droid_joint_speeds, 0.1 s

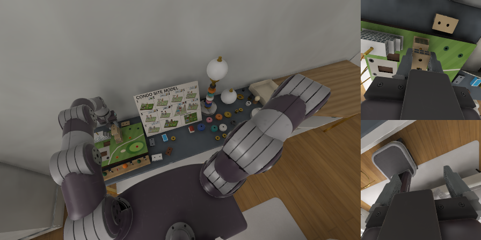R joints 69 8 54 118 -16 -1 -39, 139 -389 139, 1 -1 -100, -26 -97 1, 94. L joints 4 65 17 50 0 47 -4, 593 225 107, 1 0 -100, 1 -100 0, 35. Torso joints 771. Base. Camera 9 -25 874, 52 -19 -83, -34 -94 0

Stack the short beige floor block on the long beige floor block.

[0.00, 0.00, 0.00, 0.00, 0.00, 0.00, 0.00, 0.00, 0.00, 0.19, -0.01, -0.11, 0.00, -0.07, 0.00, 1.00, 0.000, 0.000, 0.000, 0.00]
